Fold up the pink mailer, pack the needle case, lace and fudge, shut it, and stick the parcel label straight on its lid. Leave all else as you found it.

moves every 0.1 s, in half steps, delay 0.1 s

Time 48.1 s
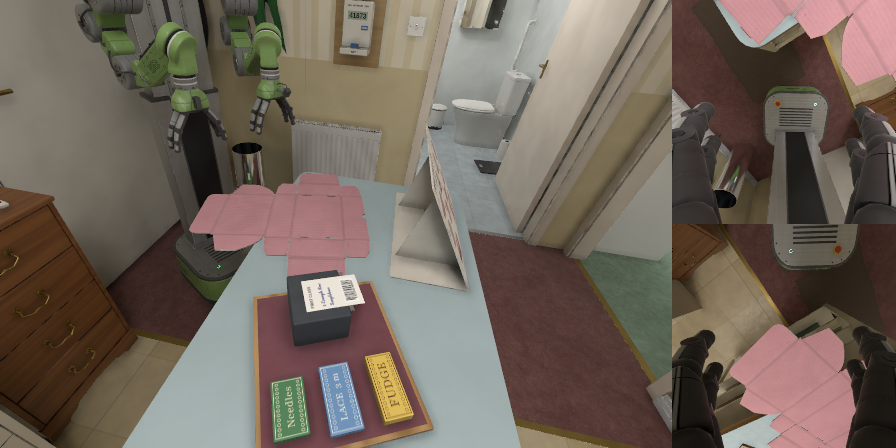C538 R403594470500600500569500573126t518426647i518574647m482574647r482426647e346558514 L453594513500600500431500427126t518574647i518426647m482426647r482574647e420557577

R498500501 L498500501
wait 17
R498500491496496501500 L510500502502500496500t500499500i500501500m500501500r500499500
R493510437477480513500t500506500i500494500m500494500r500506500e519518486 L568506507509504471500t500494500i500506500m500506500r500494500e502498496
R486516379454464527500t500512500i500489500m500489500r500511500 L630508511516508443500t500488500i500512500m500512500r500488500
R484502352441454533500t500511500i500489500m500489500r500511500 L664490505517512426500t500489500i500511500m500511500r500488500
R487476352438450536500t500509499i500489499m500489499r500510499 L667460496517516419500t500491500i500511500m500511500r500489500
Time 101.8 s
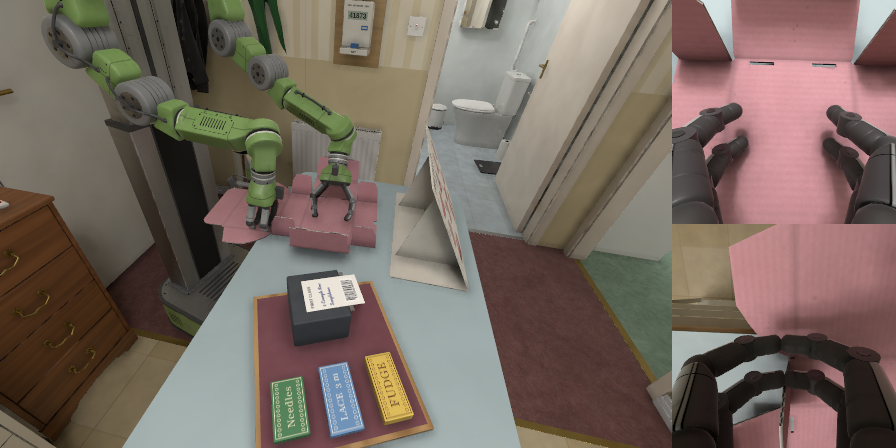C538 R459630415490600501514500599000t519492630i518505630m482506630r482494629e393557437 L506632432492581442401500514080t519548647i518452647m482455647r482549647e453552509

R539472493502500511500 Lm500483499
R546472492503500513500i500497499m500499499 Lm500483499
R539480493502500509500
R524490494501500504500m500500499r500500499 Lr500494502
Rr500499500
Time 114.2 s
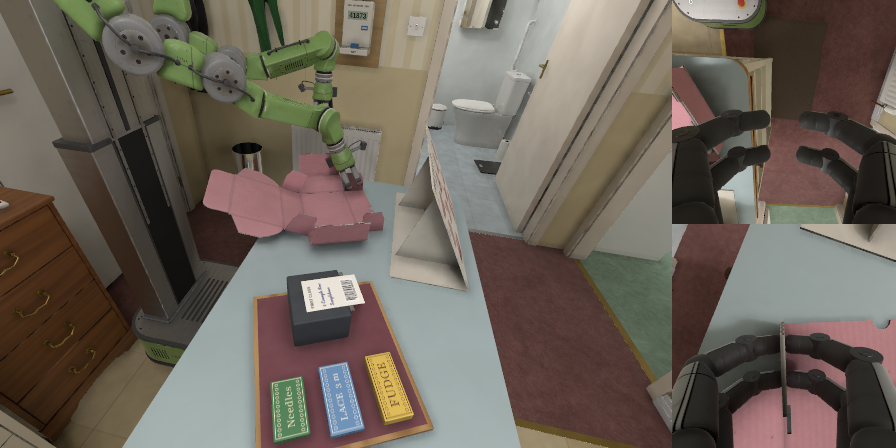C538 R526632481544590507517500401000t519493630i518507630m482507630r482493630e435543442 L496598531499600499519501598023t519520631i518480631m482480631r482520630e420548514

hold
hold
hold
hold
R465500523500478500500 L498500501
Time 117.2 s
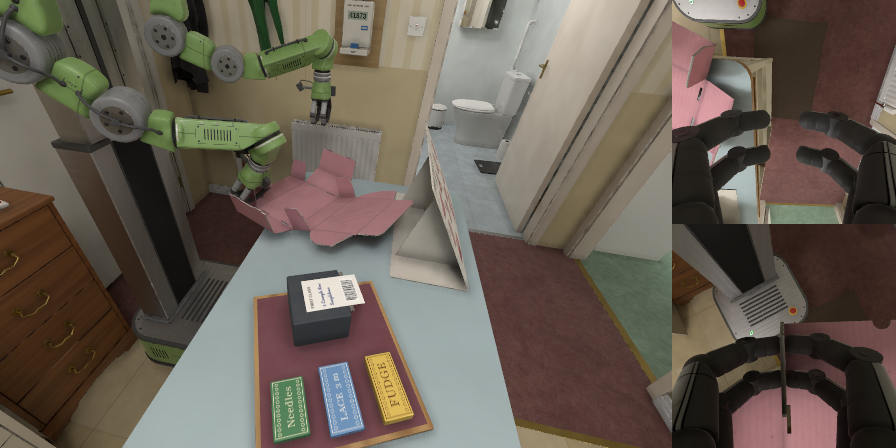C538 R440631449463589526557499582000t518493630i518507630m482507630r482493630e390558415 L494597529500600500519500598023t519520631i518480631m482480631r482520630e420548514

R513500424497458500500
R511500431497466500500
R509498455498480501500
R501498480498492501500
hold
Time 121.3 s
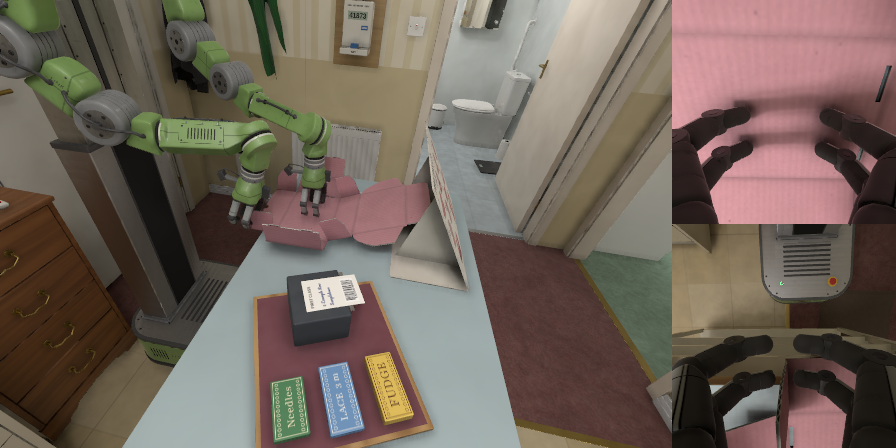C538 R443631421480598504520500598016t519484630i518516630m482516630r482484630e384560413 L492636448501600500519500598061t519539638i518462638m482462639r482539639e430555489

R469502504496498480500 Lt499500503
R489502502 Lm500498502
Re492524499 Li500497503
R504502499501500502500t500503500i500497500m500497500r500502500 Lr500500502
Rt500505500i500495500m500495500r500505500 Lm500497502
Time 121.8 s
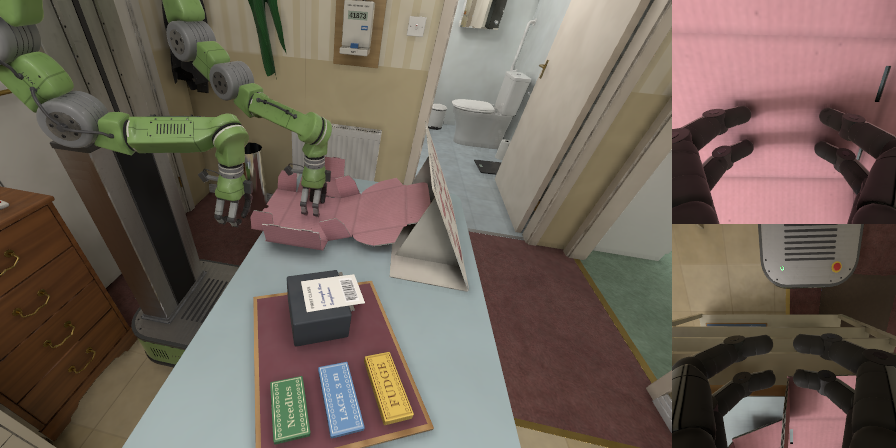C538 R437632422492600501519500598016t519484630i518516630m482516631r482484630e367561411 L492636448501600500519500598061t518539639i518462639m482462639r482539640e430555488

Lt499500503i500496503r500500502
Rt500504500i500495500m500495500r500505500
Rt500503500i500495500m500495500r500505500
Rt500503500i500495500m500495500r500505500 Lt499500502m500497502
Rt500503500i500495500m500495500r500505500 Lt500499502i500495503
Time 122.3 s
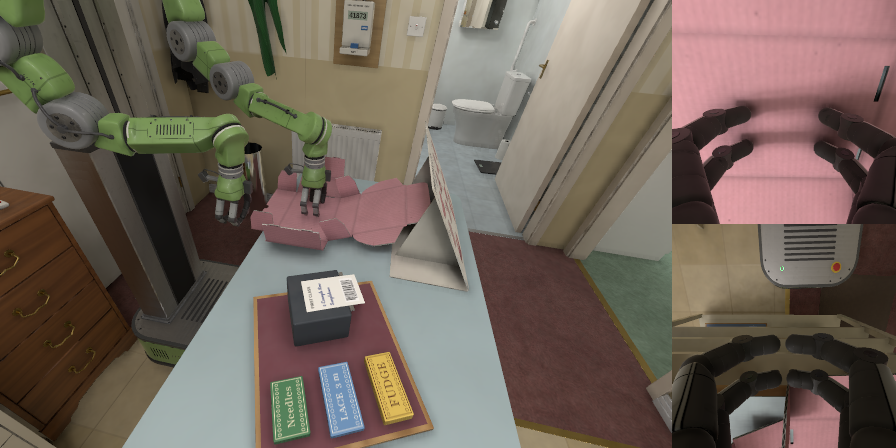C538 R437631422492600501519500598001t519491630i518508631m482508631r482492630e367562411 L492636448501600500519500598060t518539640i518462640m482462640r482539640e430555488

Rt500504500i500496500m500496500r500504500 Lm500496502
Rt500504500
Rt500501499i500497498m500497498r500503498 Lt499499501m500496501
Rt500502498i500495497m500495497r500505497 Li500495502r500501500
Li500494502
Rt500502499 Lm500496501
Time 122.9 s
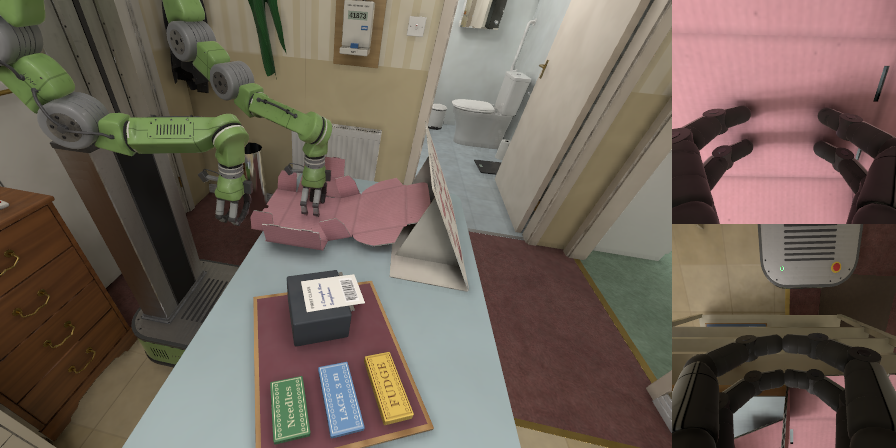C538 R437631422492600501519500598000t519493630i518505631m482506631r482494631e367562411 L492636448501600500519500598060t518538640i518462640m482461640r482538640e430555489

Ri500496498
Lt500500501r500502501
Rr500504498
hold
Rm500496498
Rt500501499 Li500494502m500496501r500502501
R507502499i500497498r500503498 Lr500503501
R511504498
Rm500497498 Li500493502
Li500493503
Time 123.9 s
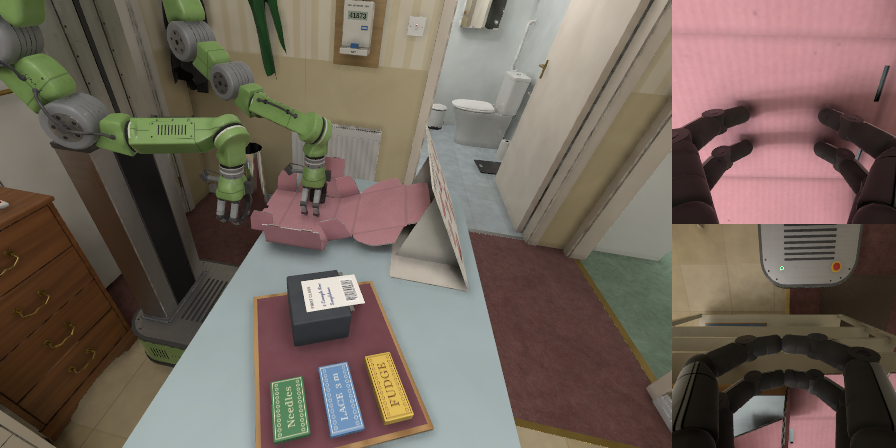C538 R438632422492600501519500598000t519492630i518505630m482506631r482494631e368562411 L492636448501600500519500598061t518538639i518461639m482461640r482538640e430555489

hold
Lt500499501
R507502499 Lm500495502
R520498496 Lr500504502
R535496491500500503500t500501499r500502498
R537492491501500504500e537512505 Li500492503e495510504
R532488494501500504500
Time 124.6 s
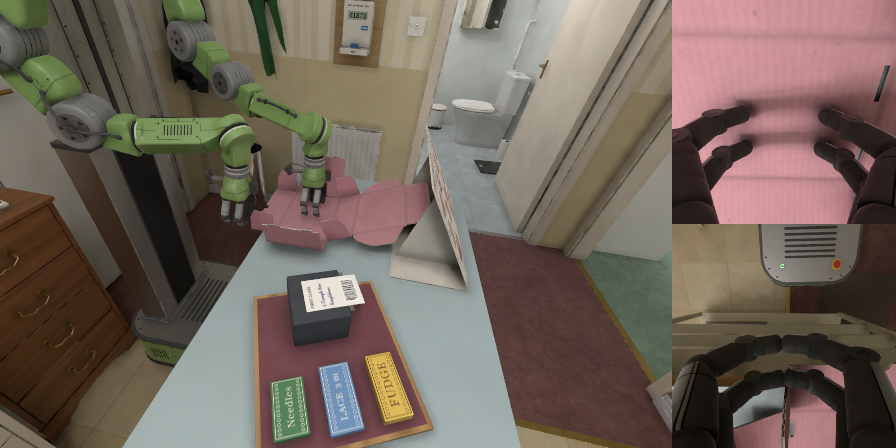C538 R443631420491600502519500598000t519492630i518505630m482506631r482493630e373563412 L492636448501600499519500598061t519538639i518461640m482461640r482538640e430555489

R529480493501498507500m500498498
R532472494502500509500
R542468493502500511500r500501499 Lt499498501r500505502
R549470492502500514500m500500499
R557472489502500514500
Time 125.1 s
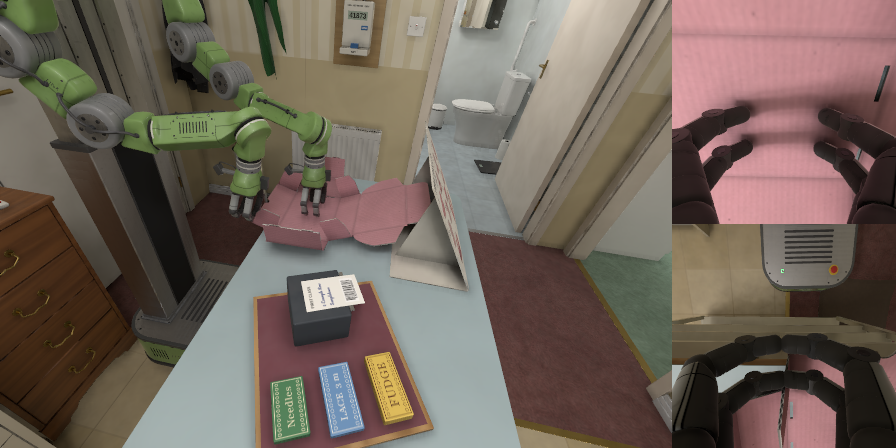C538 R448624419484599503518500598000t519492630i518505630m482505629r482494629e381562413 L492636448501600499518501598061t518538639i518461640m482461640r482538640e430555489

R562478488503500513500r500499500
R564486489502500511500m500501500 Li500492503
R564492489 Lr500506502
R561500491 Lt500499501
R556508494m500500501 Li500491503
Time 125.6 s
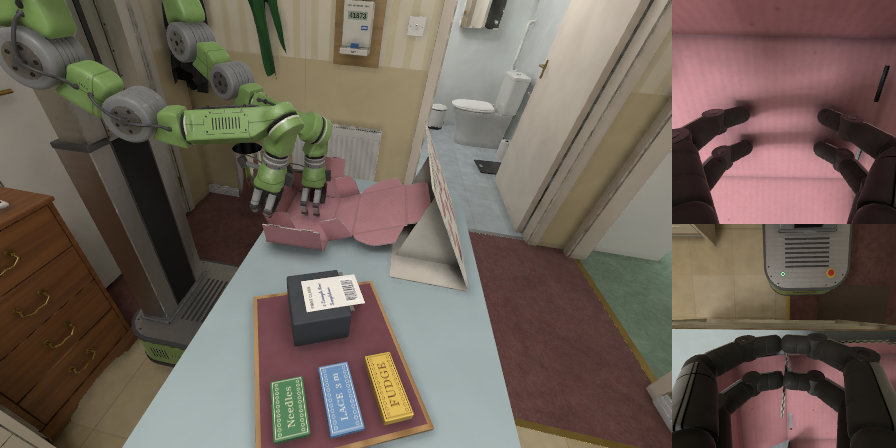C538 R462619417476597504518500598000t519492630i518505630m482506628r482492629e399557413 L492636448501600499519501598060t518538639i518461640m482461640r482538640e430555489

R550514496r500501500
R544516496501500502500i500498499
R509502498500500497500 Lr500507502
R469480501498500491500t500501499r500502499
R466452495497500484500m500500501 Lm500495501
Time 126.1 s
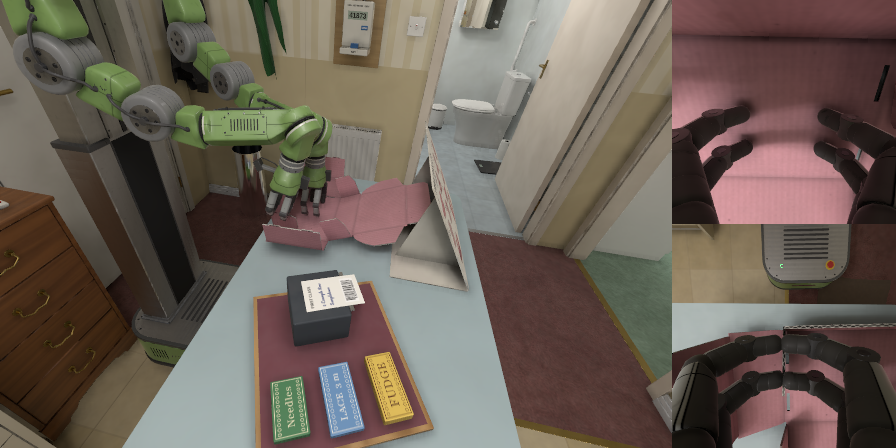C538 R469620416477597504518500598000t519492630i518505630m482506628r482492629e409556413 L493636448501600499519501598060t518538639i518461640m482461640r482538640e430555489

R500432484497500481500m500499501
R550446478496500480500r500502499
R588478479496500480500r500503499 Lt500498501
R606502478496500480500 Lr500507502
R609510479497500479500m500498500
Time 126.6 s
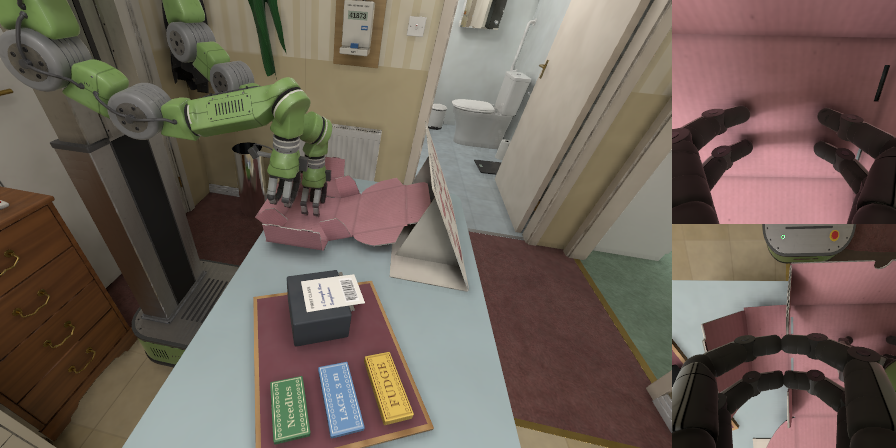C538 R477609413494600501518500598000t519492630i518505630m482506629r482493629e403555412 L493636448501600499519501598060t518538639i518461640m482461640r482538640e430555489

R608512480496500477500 Lr500508502
R608512480496500477500 Lt501499502i500490504r500508503
R607512483496500477500
R609510484494500476500
R609510484494500476500 Lt500499501m500496501
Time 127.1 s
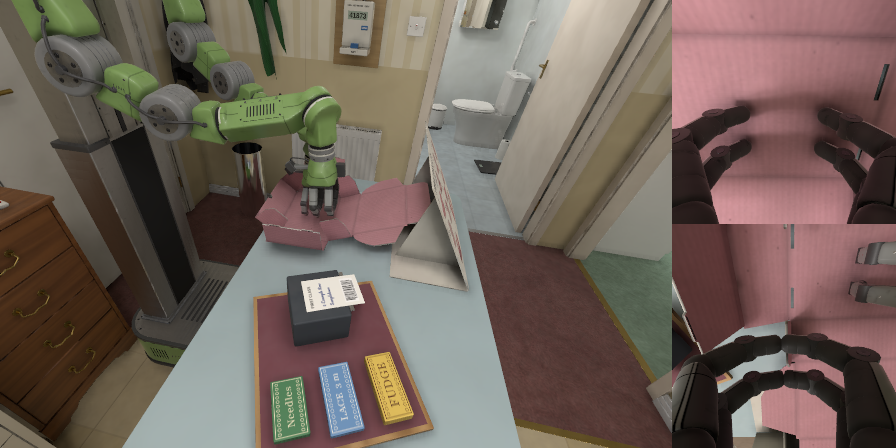C538 R504611408512599498518500598000t519492630i518505630m482506630r482493630e419555411 L493636448501600499519500598060t519538640i518461640m482460640r482539640e430555489

R606514487496500474500 Li500490503
R583538491496500474500
R551564495494500476500 Lm500497501
R524558497495500483500 Li500489503
R510530499 Lm500498501
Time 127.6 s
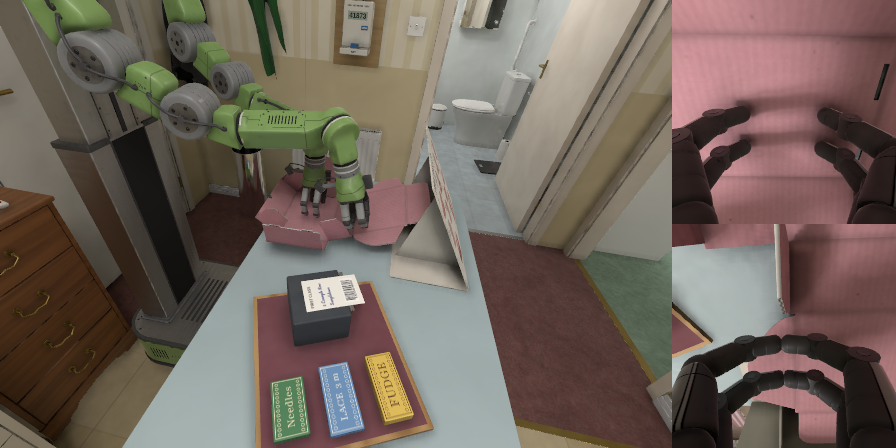C538 R524620405531595494518500598000t519492630i518505630m482506630r482493630e429553411 L493636448501600499520500598060t519537640i518461640m482459640r482539640e430555489

Lr500507502
hold
Lt500500501
Lm500499501
Lm500499500
R503504500 Lt499500500
Li500488502m500499500r500507501
Lm500500501
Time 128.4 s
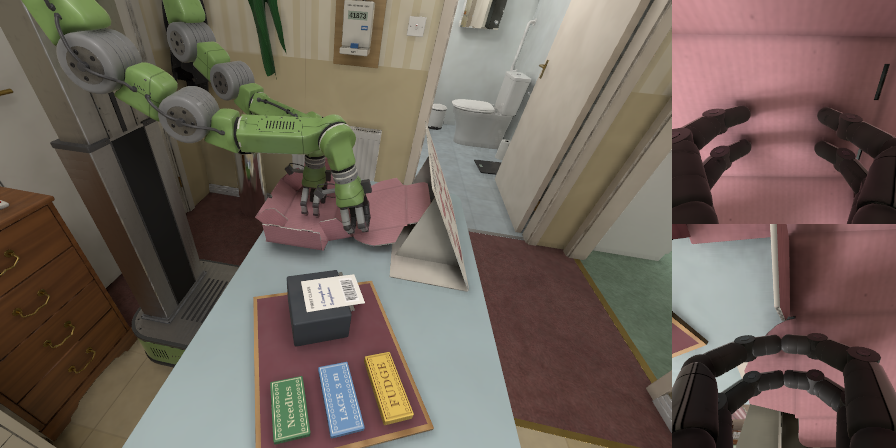C538 R525622405533594493519500598000t519492630i518505630m482506630r482493630e428555411 L493636448501600499519500598060t518538640i518462640m482460640r482539640e430555489

Lt500501501m500500501
R502504499r500503499
R497506500 Li500487503m500501501
R489510502
R479510503 Lt500501502r500506503
R470502505501498502500
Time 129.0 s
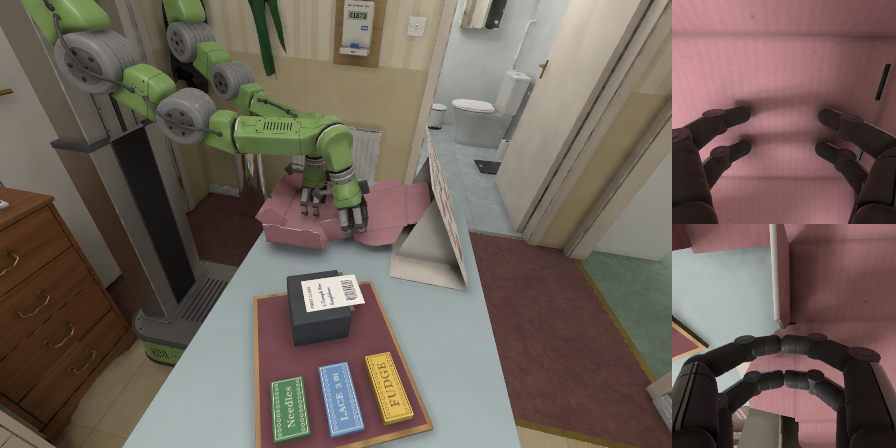C538 R523623406533594493519500598000t519492630i518505630m482506630r482493630e427556411 L493636448501600499520501598060t518538639i518462640m482460640r482540639e430555489

R466492506
R458488507 Li500486503m500502501
R450492510i500498499
R445496511
R445504511500500503500
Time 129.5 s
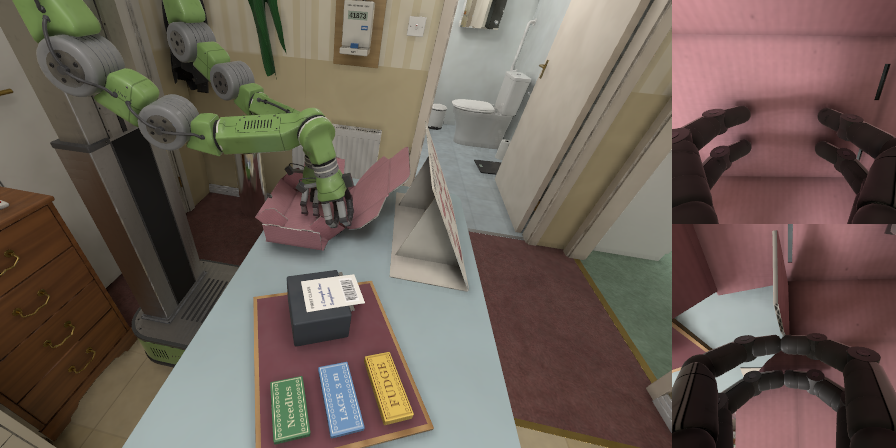C538 R512619408534594494518500598000t519492630i518504629m482506630r482493630e416560412 L493636448501600500520500598060t518538639i518462640m482460640r482540640e430555489

R451510511500500506500 Lm500503500
R455516513501500513500 Lr500506502
R461522513504500526500 Li500485503
R465524509506500534500 Lr500505502
R471524507507500539500
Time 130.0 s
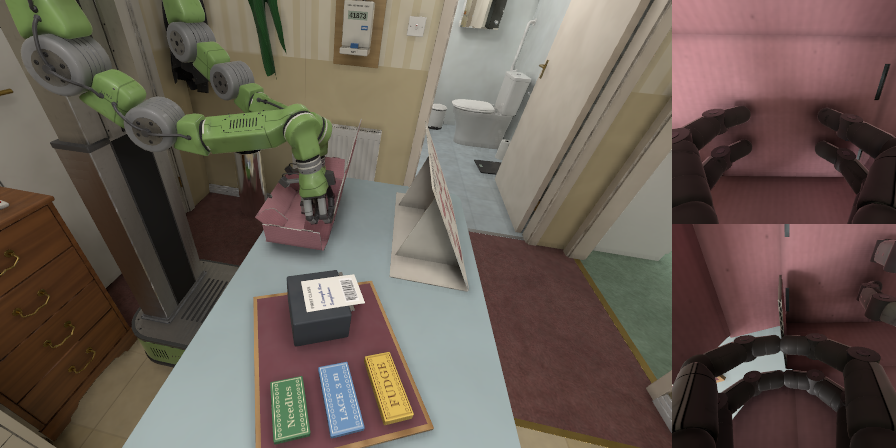C538 R499621411520598496518500598000t519492630i518504629m482506630r482493630e410561413 L493636448501600500520500598060t518538639i518462640m482461640r482540640e430555489

R477522504506500534500
R483518505504500526500t500506497i500493496m500492495r500509495 Lm500503501
R487516501505500517500t500511493i500485490m500484489r500516489
R490520501t500514491i500480485m500480486r500521486 Li500484503
R494522500
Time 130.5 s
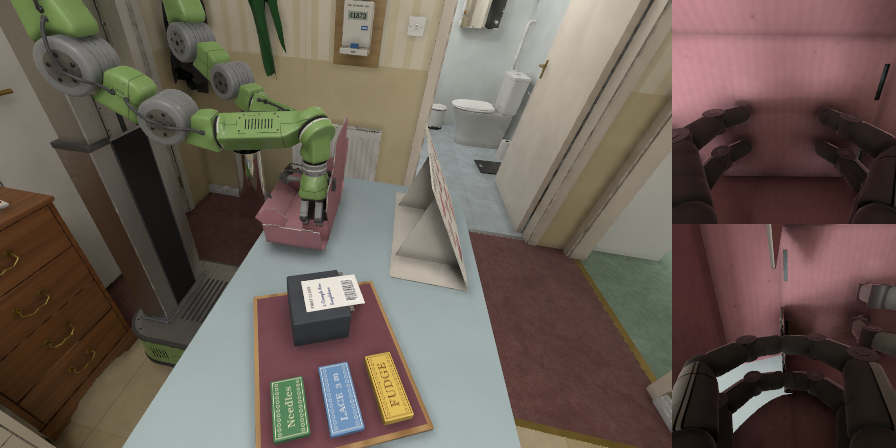C538 R494623412502600500518500598000t519493629i518504629m482505628r482494628e417558412 L493636448501600500520500598060t518538639i518462640m482461640r482540640e430555489

Rm500480488r500520488
R497520500500500506500
hold
Rt500513491m500479488r500521488
Rt500511492i500482487m500481489r500519489 L491526508t500498497i500499496m500505494r500497495
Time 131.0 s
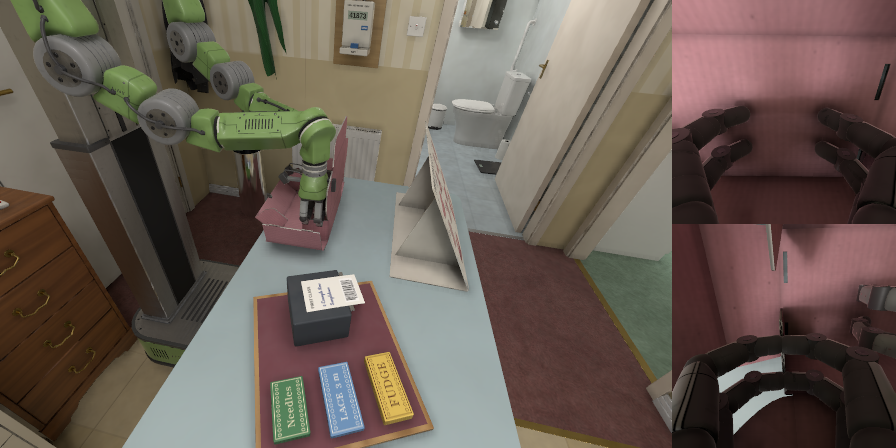C538 R494623412502600500518500598000t519494629i518504629m482505627r482494628e417557412 L493636448501600499520500598060t518538639i518461640m482461640r482539640e430555489

Rt500507495i500487491m500487493r500514493 L491492508t500496494i500503494r500495494
Rt500503498i500494496m500493498r500508498 L491456505t500496494i500506494m500504494r500495494
Rt500498501i500500499m500499502r500502502 L500424500498500501500t500498496i500507494m500504495r500495494
Rt500501500i500497499m500496501r500504501 L495424504501500504500t500499498i500506496m500504496r500495496
Rr500504500 L495428504502498506500i500505498m500504498r500495498
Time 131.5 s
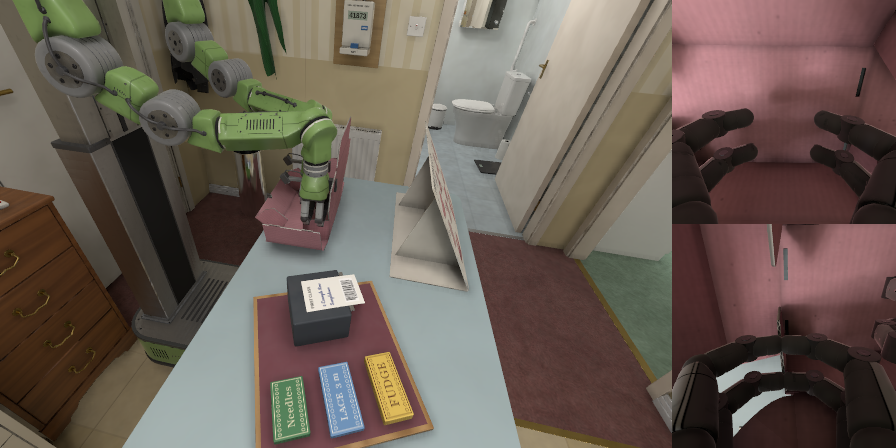C538 R495623412502600500518500598000t519492629i518505629m482505627r482494627e417557412 L491625449499600500519501598049t518533633i518468631m482469631r482532631e428552490

Rt500503499i500495498m500495500r500505500 L497430505501498507500t500498498i500505499m500503499r500496499
Rt500504498i500494497m500494499r500506499 L492434512501500507500t500497499i500505500m500505500r500495500
Ri500493496m500493499r500507499 L484440522501500507500t500496499i500505500m500505500r500495500
Rt500503499i500495498m500495501r500505501 L474454537502500509500i500505500m500505500r500495500
L466470549t500496500i500505500m500505500r500495500
